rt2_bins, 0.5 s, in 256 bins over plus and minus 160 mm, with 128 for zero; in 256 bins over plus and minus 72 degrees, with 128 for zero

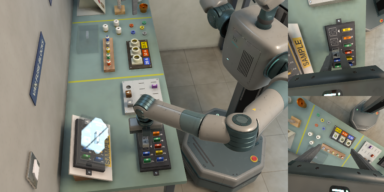R 437 -541 299, 0 0 -100, 0 100 0, 128. L 673 103 67, 0 0 -100, -94 35 0, 27. Camera 968 679 1174, -29 -57 -77, -89 46 -1

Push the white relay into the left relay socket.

0 128 128 128 128 128 128 0 128 128 117 128 128 128 255
